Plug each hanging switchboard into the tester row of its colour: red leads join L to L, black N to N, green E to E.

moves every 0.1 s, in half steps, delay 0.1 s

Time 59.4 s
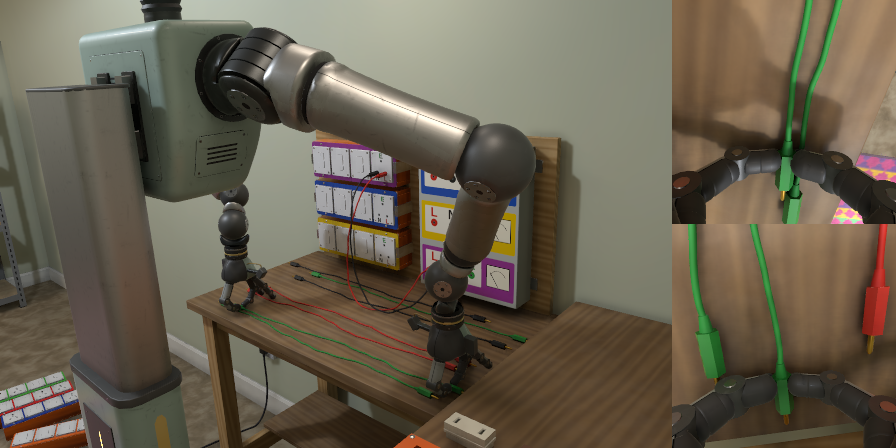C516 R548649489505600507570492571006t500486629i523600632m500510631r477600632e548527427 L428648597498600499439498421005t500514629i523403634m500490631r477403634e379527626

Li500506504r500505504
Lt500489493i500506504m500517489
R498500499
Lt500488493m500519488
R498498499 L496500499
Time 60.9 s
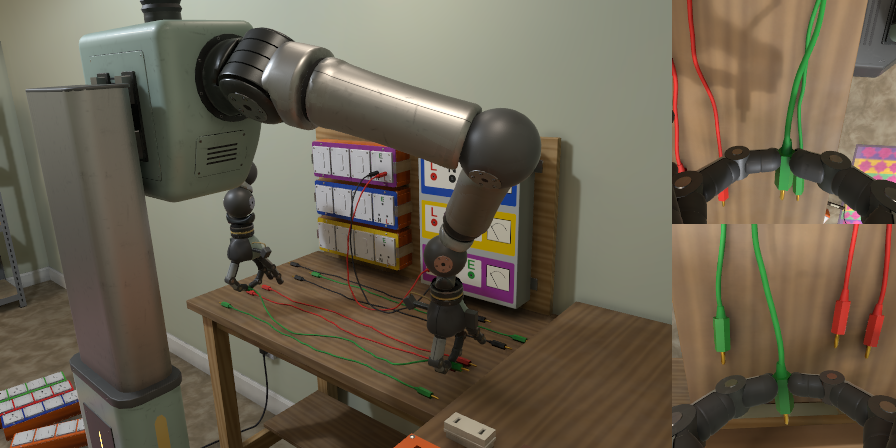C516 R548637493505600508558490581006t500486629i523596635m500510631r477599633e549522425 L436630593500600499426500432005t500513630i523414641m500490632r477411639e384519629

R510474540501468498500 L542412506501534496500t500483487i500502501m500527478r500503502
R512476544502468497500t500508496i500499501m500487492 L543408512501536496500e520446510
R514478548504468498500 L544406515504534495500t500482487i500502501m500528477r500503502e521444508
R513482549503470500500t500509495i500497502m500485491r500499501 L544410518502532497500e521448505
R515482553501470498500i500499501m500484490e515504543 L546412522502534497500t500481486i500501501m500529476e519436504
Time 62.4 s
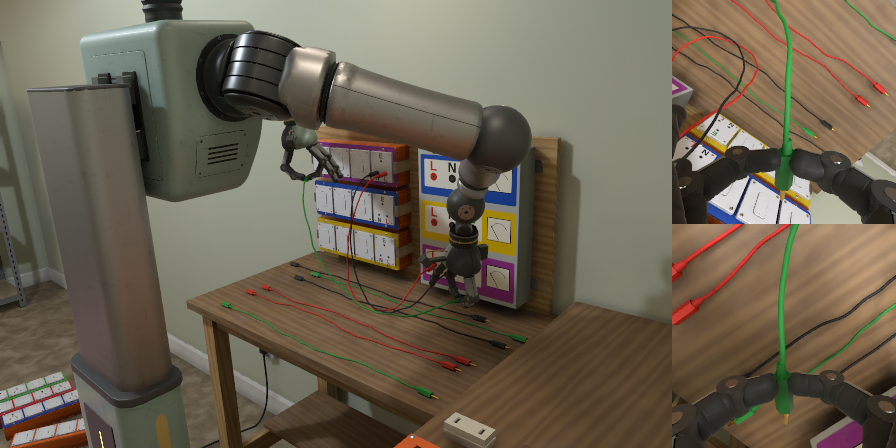C516 R562625539498599516470484594005t500487629i523590638m500510631r477595636e557524460 L479564610513599499404513525005t500513630i523420644m500491631r477419644e401473628

R514500562502468497500 L566474521502534494500
R512502564504468498500i500498501m500477482 L569482521502536494500
R510504560502468497500t500515490i500498501m500476482r500499501 L571490518504536495500
R509506559502468497500 L575498513504536495500
R506506552502470497500t500516489i500499501m500475480r500499501 L570504509504532495500
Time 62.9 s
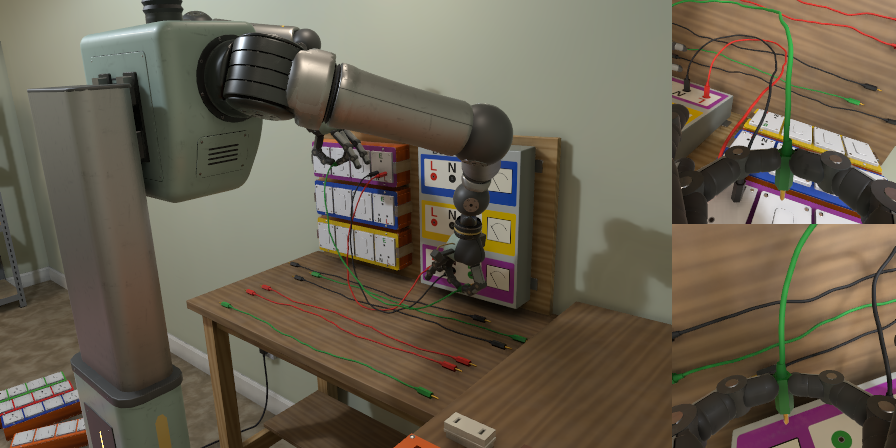C516 R567626557495598517442483580005t500487629i523587641m500510631r477594636e555525478 L499558617516599495419516556004t500513630i523422645m500491632r477421645e415470624

R504508542501476498500 L562510506502524497500
R501504533501486498500i500498501m500474479r500499501 L549510501501516496500
R498504523t500517488m500473478 L536510499
R496502512 L520506500
Rt500518487i500499501m500472477r500499501 L508502499
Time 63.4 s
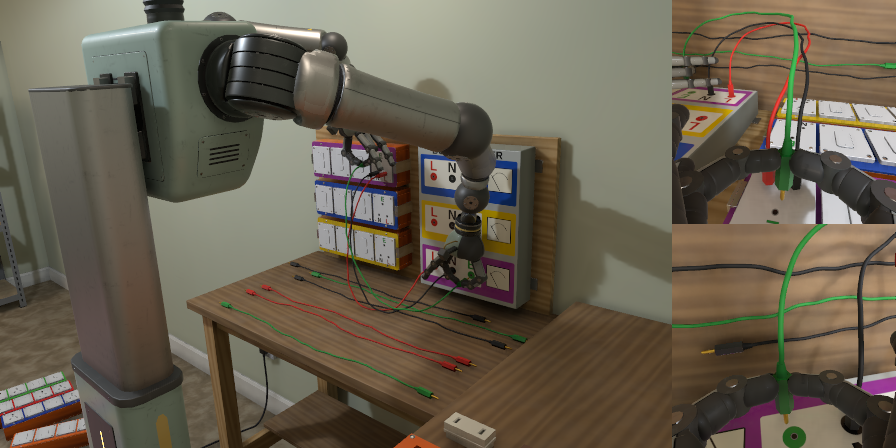C516 R568629568492598517428483568005t500487629i523584642m500510631r477593638e551525492 L515560618518598493432518572004t500513630i523422645m500491632r477421645e429472619

hold
Ri500498501m500471475
hold
R498498499t500519486i500499500m500470474r500499500
Rt500520485i500498500m500470473
Ri500498501m500469473r500498501 L496498499
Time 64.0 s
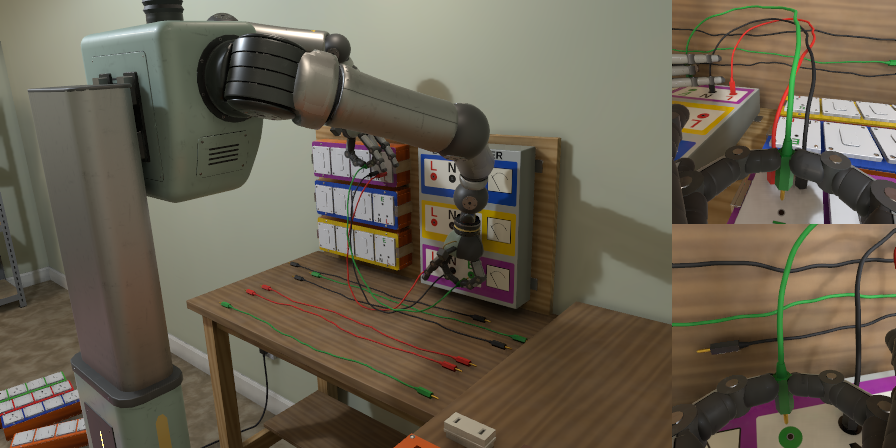C516 R568629569493598517429483568005t500487629i523582643m500510631r477590639e551526493 L517561618518598493432518572004t500513630i523422645m500491632r477421645e430473618

Rm500469472r500495503
Rt500521484i500499501m500468471r500493504
hold
Rt500521483i500498501m500467470r500496502
Rm500467469r500496502
hold
Rt500522483i500499500r500496502
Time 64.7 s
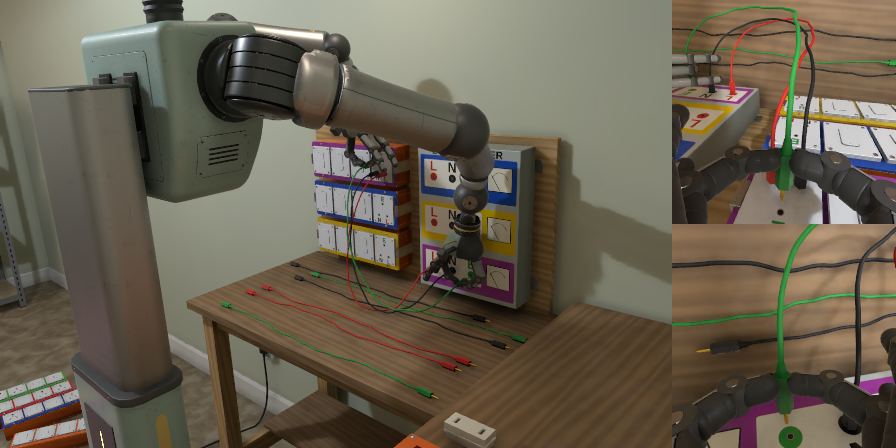C516 R568629569493598517429483568005t500487629i523579645m500510631r477582643e551526493 L516561619519598493432518571004t500513630i523422645m500491632r477421645e430473619

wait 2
R499498502500498500500 L499498502
R499498504 L500498503500502503500
R501498506503498500500 L502498504
R504498505 L503496502
R503498502 L503496502
